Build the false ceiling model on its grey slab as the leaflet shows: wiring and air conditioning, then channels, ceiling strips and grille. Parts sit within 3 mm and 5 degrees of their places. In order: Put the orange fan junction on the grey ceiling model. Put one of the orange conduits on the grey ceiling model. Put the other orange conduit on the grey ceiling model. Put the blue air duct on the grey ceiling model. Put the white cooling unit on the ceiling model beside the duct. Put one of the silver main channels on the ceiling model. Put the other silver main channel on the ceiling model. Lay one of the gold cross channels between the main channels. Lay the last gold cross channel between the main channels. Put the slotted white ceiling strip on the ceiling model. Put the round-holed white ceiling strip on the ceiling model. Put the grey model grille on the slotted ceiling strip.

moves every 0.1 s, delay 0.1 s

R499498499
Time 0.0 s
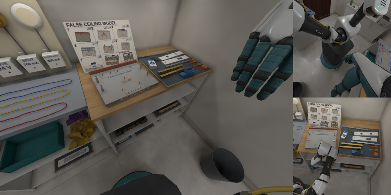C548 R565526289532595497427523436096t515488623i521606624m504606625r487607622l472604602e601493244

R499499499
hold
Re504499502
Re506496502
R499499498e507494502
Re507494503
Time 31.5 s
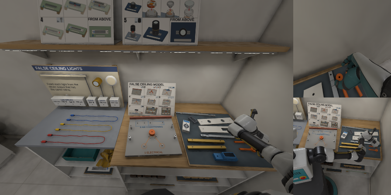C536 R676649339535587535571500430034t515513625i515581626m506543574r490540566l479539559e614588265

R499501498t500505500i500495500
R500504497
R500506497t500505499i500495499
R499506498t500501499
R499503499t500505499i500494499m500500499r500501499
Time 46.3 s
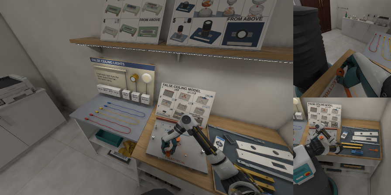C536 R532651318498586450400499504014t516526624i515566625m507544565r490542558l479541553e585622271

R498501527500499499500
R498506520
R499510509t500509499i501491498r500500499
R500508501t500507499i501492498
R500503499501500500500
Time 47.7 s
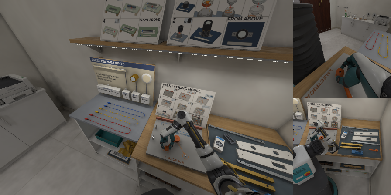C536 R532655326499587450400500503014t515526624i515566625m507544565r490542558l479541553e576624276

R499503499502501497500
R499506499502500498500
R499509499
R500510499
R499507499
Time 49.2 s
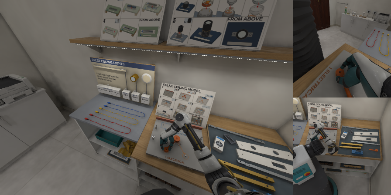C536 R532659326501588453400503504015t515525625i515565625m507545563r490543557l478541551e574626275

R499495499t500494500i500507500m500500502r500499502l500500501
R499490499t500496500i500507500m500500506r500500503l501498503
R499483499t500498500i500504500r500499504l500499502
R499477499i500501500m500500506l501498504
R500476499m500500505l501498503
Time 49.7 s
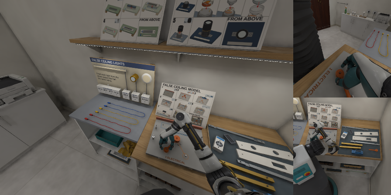C536 R532655326501588453400503504024t515520625i515574625m507544570r490541561l478540555e577625275

R500480499t500501500i500499500r500500502
R499487499l500500502
R499493499r500500502
Rr500500502
Rl500500501
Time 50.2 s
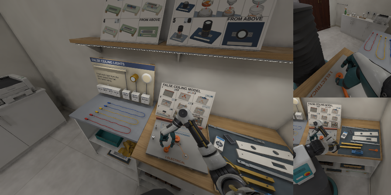C536 R532649326501588453400503504023t515521625i515573625m507544574r490541564l478539558e579623277

R499499500r500500502
Rr500499501
Rr500499501 B500500494
B500500483
B500500470
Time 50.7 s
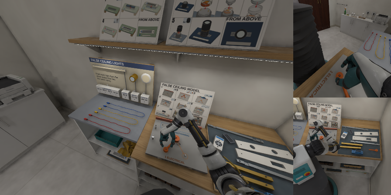C536 R532649326501588453400503504023t515521625i515573625m507544574r490540566l478539559e579623277

B500501459
B500501448
B499501440
B499501433
B500501428
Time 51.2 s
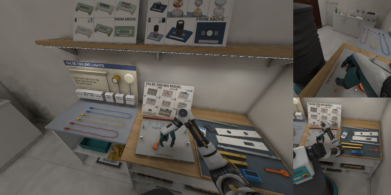C536 R532649326501588453400503504023t515521625i515573625m507544574r490540566l478539559e579623277

B500500425
B500500423
B500501423
B500501428
B499501433
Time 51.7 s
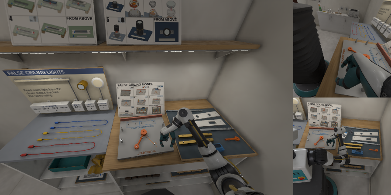C536 R532649326501588453400503504023t515521625i515573625m507544574r490540566l478539559e577623279

B499501442
B500501450
B500500461
B500500471
B500500484
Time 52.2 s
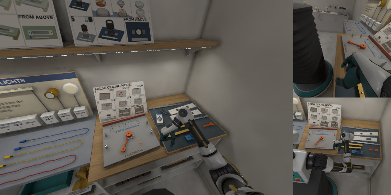C536 R532649326501588453400503504023t515521625i515573625m507544574r490540566l478539559e578623278

hold
hold
hold
hold
R507498503501503500500t500498500i500502500
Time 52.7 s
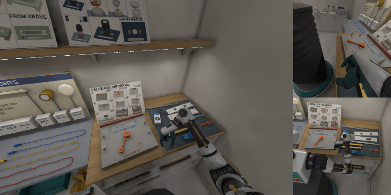C536 R532649326501588453400503504023t515521625i515573625m507544574r490540566l478539559e579623277

R516498508503506500500
R529499514505510499500
R537499518506514499500
R544498522507517499500
R547498524508518499500
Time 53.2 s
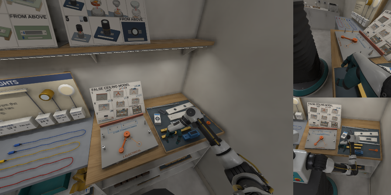C536 R544649333495591459402503520026t515519625i515575625m507544574r490540566l478539559e591615275

R548498525509519498500
R548498526509519497500
R547498525508519497500
R547498525507518496500
R548498526507519495500
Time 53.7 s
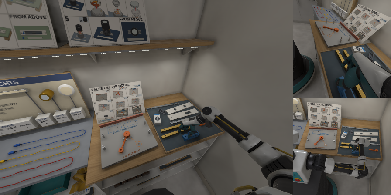C536 R567649346488596475413502550026t515519625i515575625m507544574r490540566l478539559e610593271

R547498526507519495500
R547498526507519495500
R547498525507518494500
R548499525507518494500
R546499525506518493500
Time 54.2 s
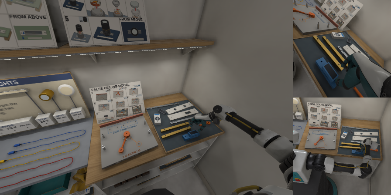C536 R594649361491599491436501577026t515519625i515575625m507544574r490540566l478539559e615581271

R546499525505519493500
R545498526505519493500
R546498526505519492500
R544499526504518492500
R543499525503517492500
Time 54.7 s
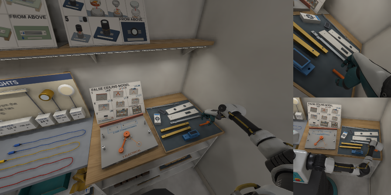C536 R618648375501600500464500593026t515519625i515575625m507544574r490540566l478539559e609590276

R536501522502515493500
R522506514502510495500
R509512506501506497500
R501509501
R499503499
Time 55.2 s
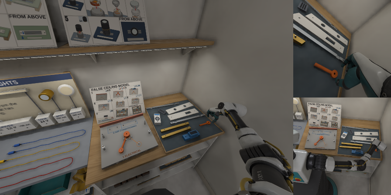C536 R630652382508600501479500598026t515519625i515575625m507544574r490540566l478539559e600596284

hold
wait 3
R498498498
R498497497
R499497497
hold
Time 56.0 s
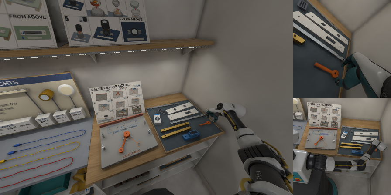C536 R630653382508600502479500598026t515519625i515575625m507544574r490540566l478539559e601596284

hold
hold
R499503498
R499509498
R498516499
R498517499
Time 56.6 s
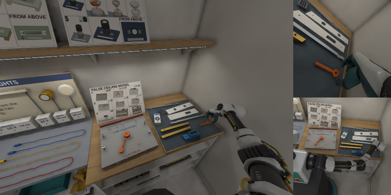C536 R630655381508600502479500598026t515519625i515575625m507544574r490540566l478539559e599598285

R499516498
R499512498
R499506498
hold
hold
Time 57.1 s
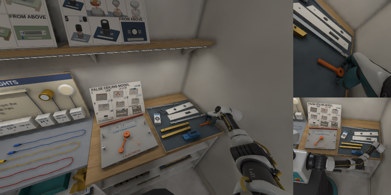C536 R630662381508600502479500598026t515519625i515575625m507544574r490540566l478539559e596599287

Rt500506500i500495500
hold
Rt500506500i500495500
Rt500506500i500495500
Rt500506500i500495500
Rt500506500i500495500
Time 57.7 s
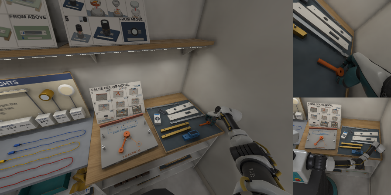C536 R630662382508600502479500598017t515525625i515569625m507544574r490540566l478539559e596599287

Rt500503499i500499500
Rt501508498i501494499r500500499l501501500
Rt501513496i502489497m500500497r500500497l501501498
Rt501515496i502485496
Rm500500497r500500497l501500497
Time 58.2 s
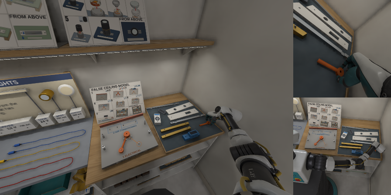C536 R630662382508600502479500598013t515528624i515567626m507544572r490540564l479539558e596599287

R498498498t501514496i502484495m500500497r500500497
Rm500500497l500500498
Ri502485496m500500497r500500497l500500498
Rt501515496m500500497l500500498
Rm500500497r500500497l500501498
